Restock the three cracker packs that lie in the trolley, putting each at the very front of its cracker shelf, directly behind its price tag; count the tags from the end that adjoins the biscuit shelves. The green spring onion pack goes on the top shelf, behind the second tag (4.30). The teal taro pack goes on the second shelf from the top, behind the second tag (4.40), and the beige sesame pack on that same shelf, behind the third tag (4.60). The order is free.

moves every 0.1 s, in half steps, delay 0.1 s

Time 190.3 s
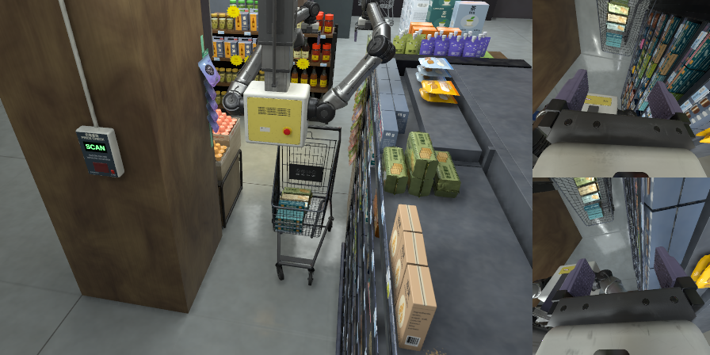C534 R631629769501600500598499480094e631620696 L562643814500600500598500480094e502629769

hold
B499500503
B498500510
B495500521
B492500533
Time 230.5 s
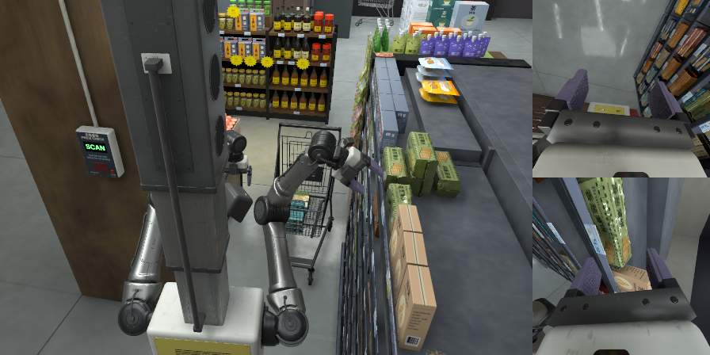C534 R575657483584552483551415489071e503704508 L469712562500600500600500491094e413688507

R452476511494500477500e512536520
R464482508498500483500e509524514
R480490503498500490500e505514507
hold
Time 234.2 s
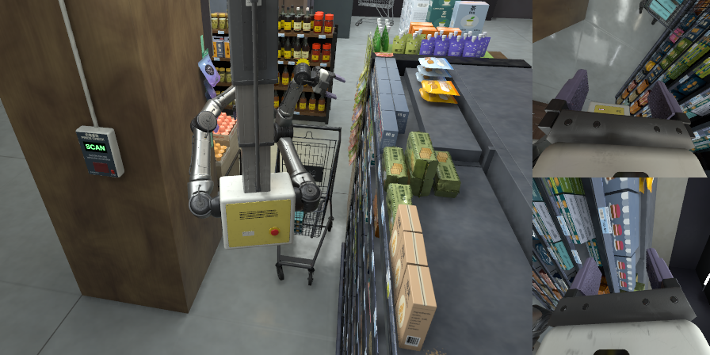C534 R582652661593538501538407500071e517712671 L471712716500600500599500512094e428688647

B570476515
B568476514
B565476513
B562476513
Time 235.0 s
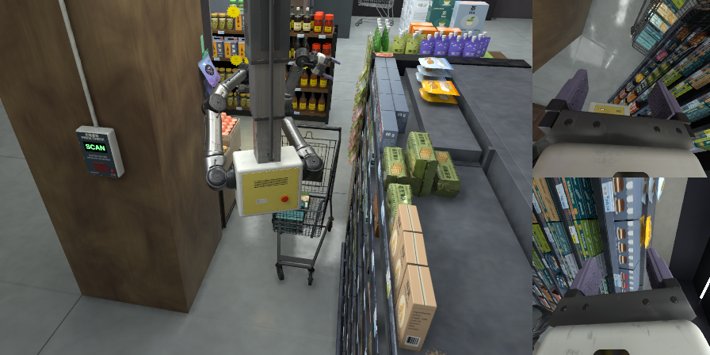C534 R586652724592538508538407503071e521712729 L472712770500600500598500519094e434688699

B546481509
B542482509
B537483508
B534485507
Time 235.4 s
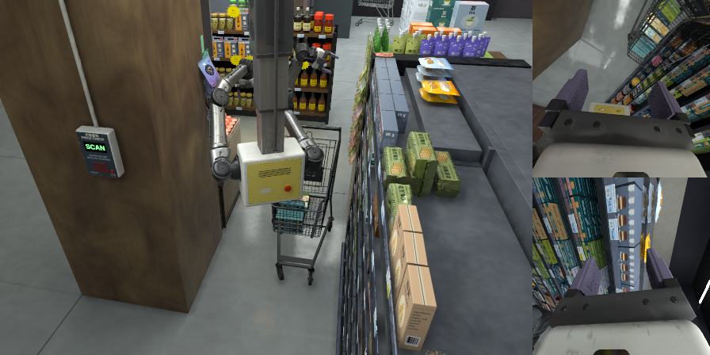C534 R588652746592538511537407504071e522712750 L472711789500600500598500522094e436688717

B530487506
B525488506
B520490505
B516492503
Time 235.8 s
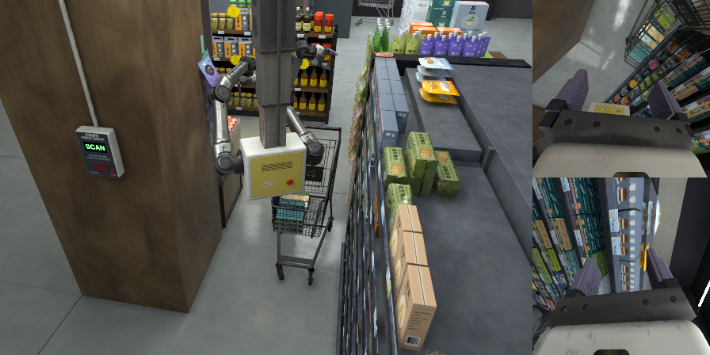C534 R589652760592538512537407505071e523712764 L473711801500600500597500524094e438688729

B512495502
B507497502
hold
hold
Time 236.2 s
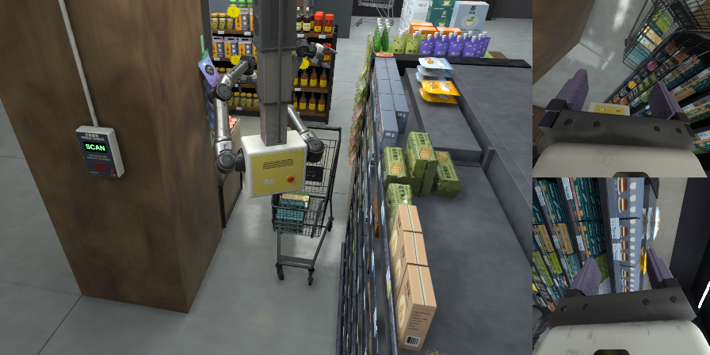C534 R589652765592538513537407505071e523712770 L473712805500600500597500524094e438688734

hold
hold
hold
hold
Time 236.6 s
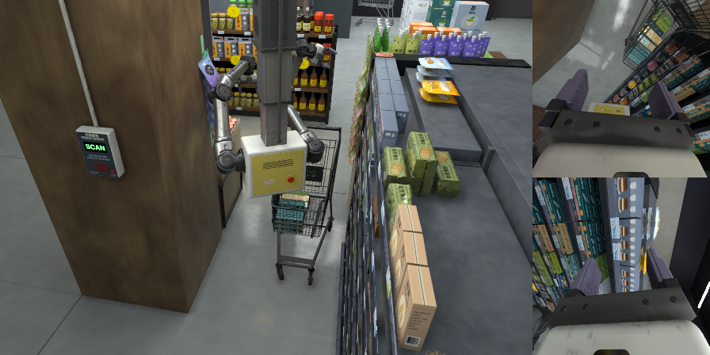C534 R589652765592538513537407505071e523712770 L473712805500600500597500524094e438688734

hold
R500504503
R505520514502504496500
R510540529503508492500
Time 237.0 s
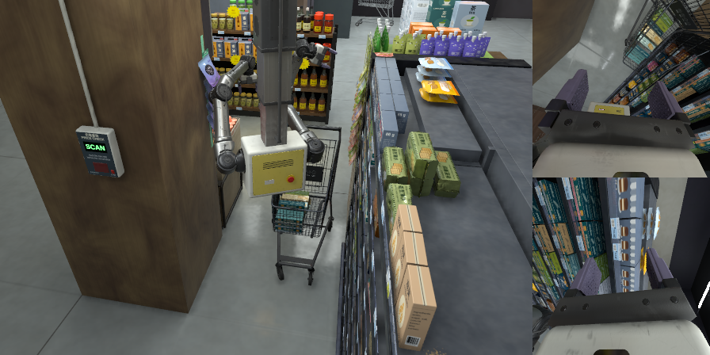C534 R589652765592537513537407505071e523712770 L473712805500600500597500524094e438688734

R514564544505512487500
R517580556508514485500
R519592561509514483500
R518596560508512482500
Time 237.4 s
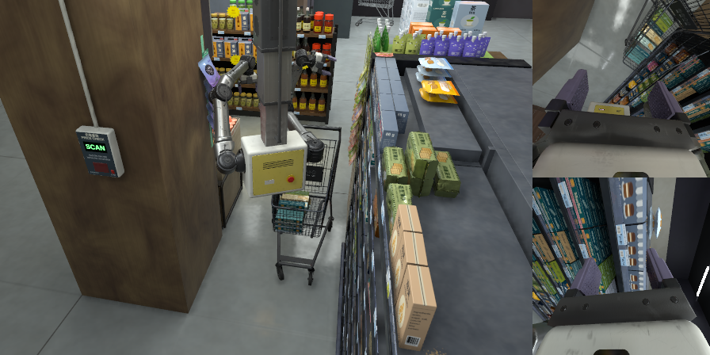C534 R593666775596528506528404498071e524728777 L473712805500600500597500524094e438688734

R518598557508508482500
R517600556508506482500
R517600553506504483500
R515602551505502485500
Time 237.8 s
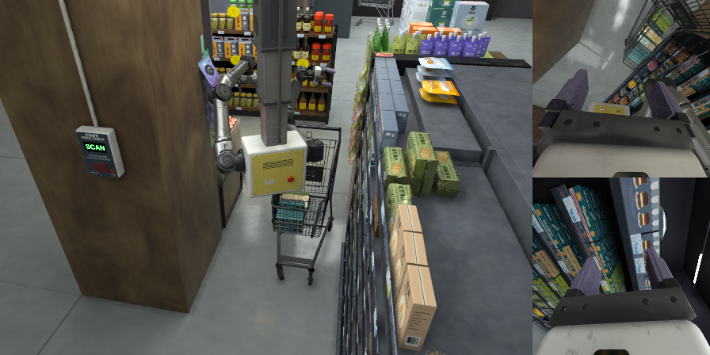C534 R596686787599514502515401491071e528755782 L473712805500600500597500524094e438688734

R513604549505498485500
R511606547505496485517
R508608544503492486500
R509608541500488489523
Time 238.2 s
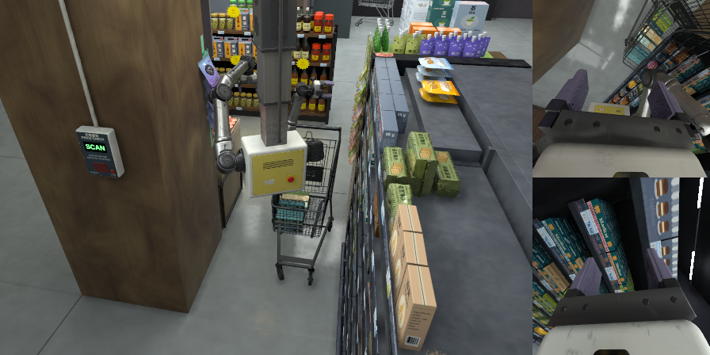C534 R599708797600503504503401488071e532781778 L473712805500600500597500524094e438688734

R510610540499486490500
R509610538499484490500
R509612536497480491500e523598437
R507614534496478493500
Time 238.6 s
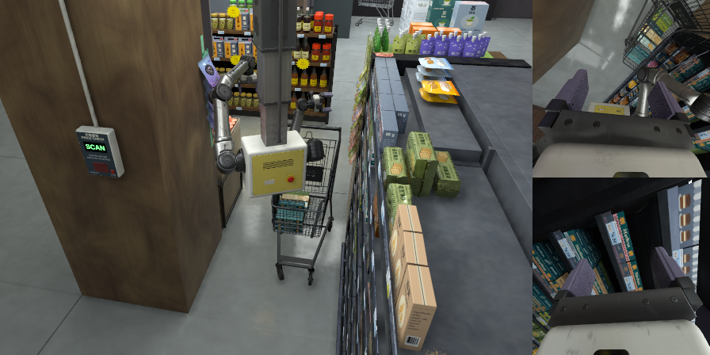C534 R601730805599495514497401488094e535803768 L473712805500600500597500524094e438688734

R509614533495478494500
R507614531493476496500
R506616530492472500500
R503618527490470501500
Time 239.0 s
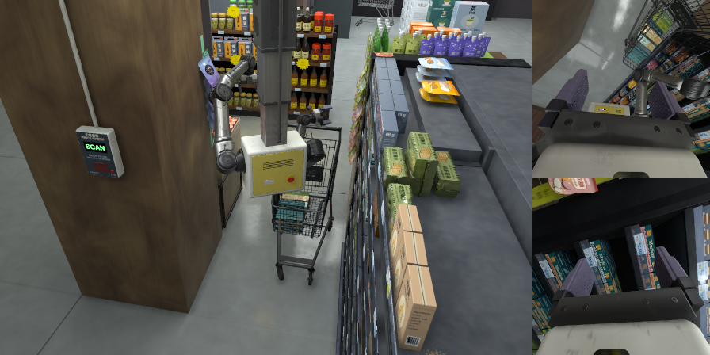C534 R602754812595492531494401491094e540821753 L473712805500600500597500524094e438688734

R501618524487470501500
R498618521484470504500
R492620518483470508500
R490620515481470509500
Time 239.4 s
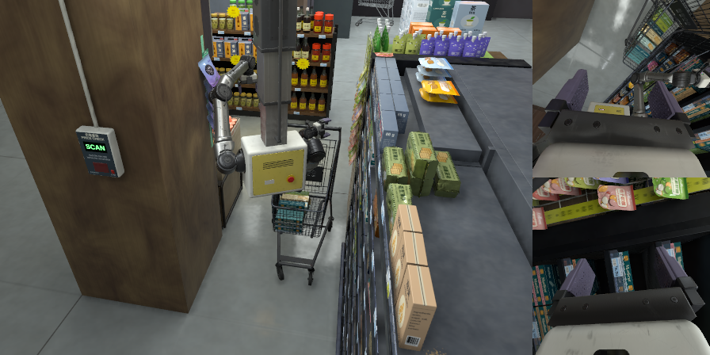C534 R602778817586497551497400500094e543833737 L473712805500600500597500524094e438688734

R481620512480470511500
R477620508477470513500
R472618505475472515500
R467616503474474516500
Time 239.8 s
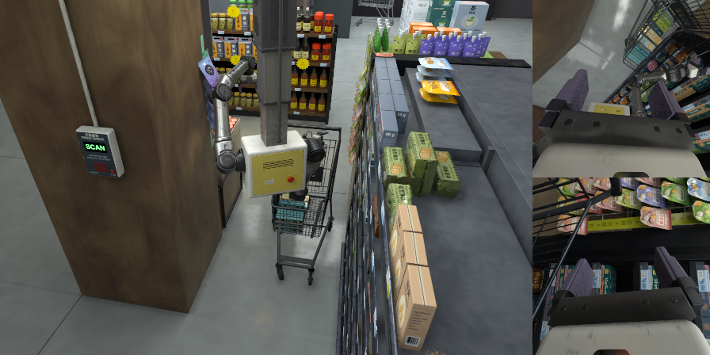C534 R598803819573513567504401515094e546840722 L473712805500600500597500524094e438688734

R462612500473474518500
R459612497473476518500
R458610493473478518500
R456606492471480519500
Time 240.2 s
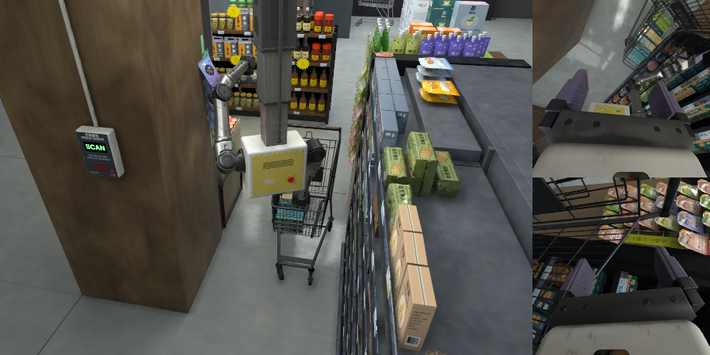C534 R591826819558534574511407534094e549843712 L473712805500600500597500524094e438688734

R454602489468480519500
R451598489468480519500
R452596487468482519500
R451596486467484517500
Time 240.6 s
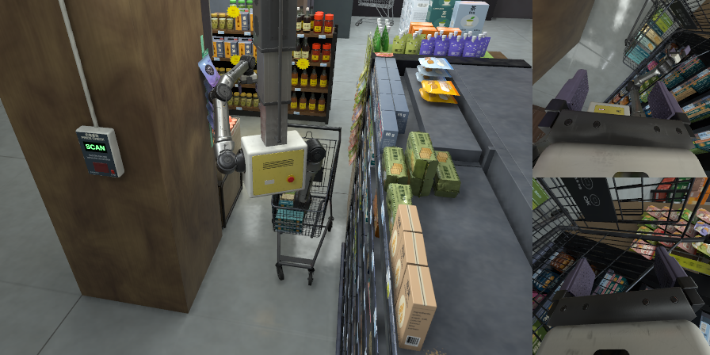C534 R581848817542557571516418555094e551844706 L473712805500600500597500524094e438688734

R451594483467486517500
R451592483467486517500
R452588481465486519500
R454588483464488517500e492498515
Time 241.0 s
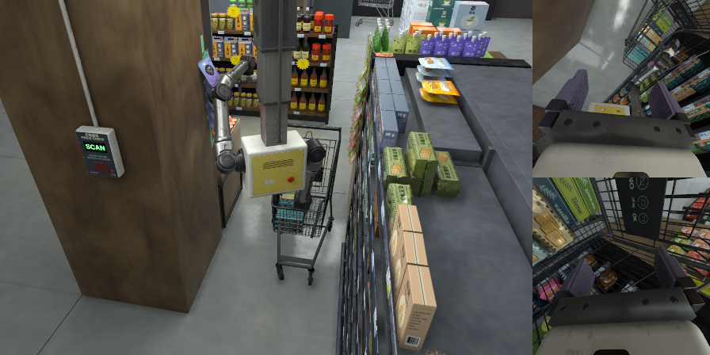C534 R571867813527576559518436574094e552844705 L473712805500600500597500524094e438688734

R457586483466488516500e489496521
R458586482466490516500
R468582481466490516500
R479576484468492516500
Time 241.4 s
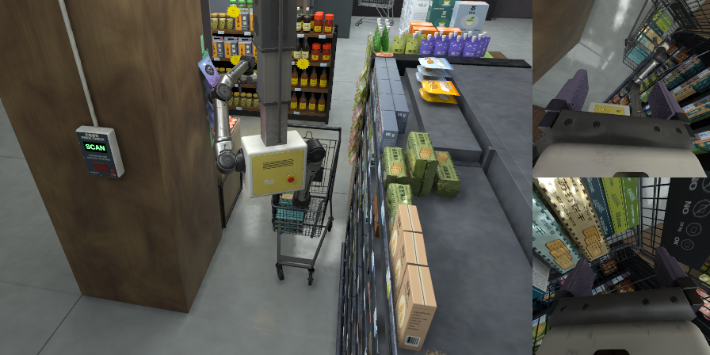C534 R562885810513591540518459589094e550843709 L473712805500600500597500524094e438688734

R488560490474494513500
R492542491481496509500
R494520497
hold
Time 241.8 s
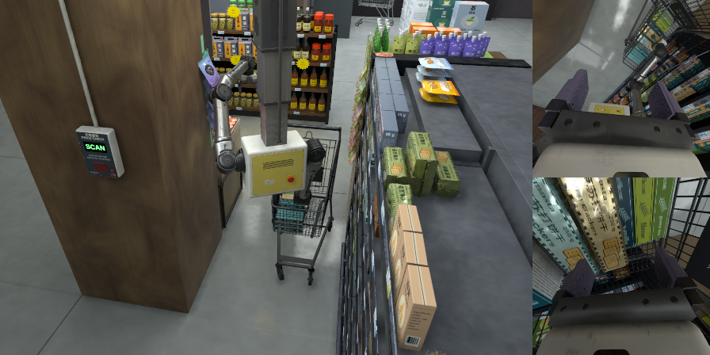C534 R560897808504597524517475595094e552842715 L473712805500600500597500524094e438688734

hold
hold
R487514501
R476528503501498499500
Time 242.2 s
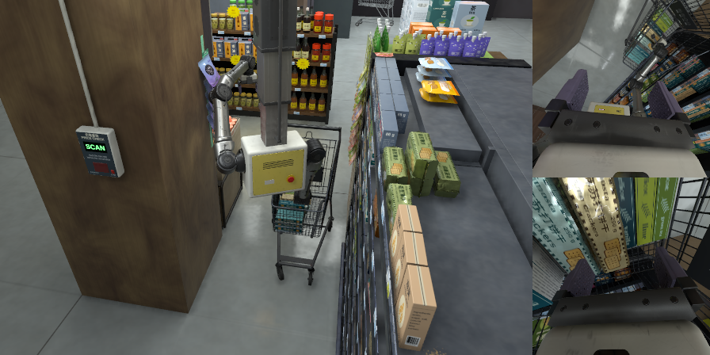C534 R559897808504597524517475595094e552842715 L473712805500600500597500524094e438688734

R469536505
R472534505504500499500
R480532502
R487530501
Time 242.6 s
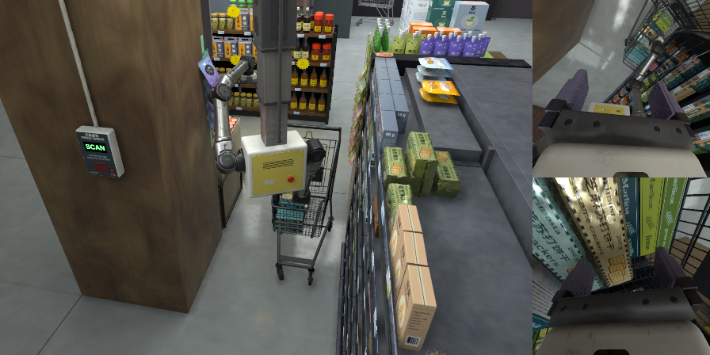C534 R554904808505596526516473595094e550842716 L473712805500600500597500524094e438688734

R493528501
R496524501
R500514503
R501506507
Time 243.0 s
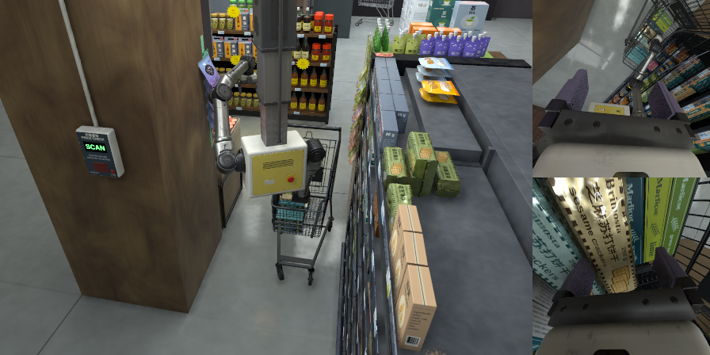C534 R552909809505596526516473595094e550841718 L473712805500600500597500524094e438688734

R502502520504500499500
R505500531507500499500e498494524
R509498538507500499500
R509498541508500500500
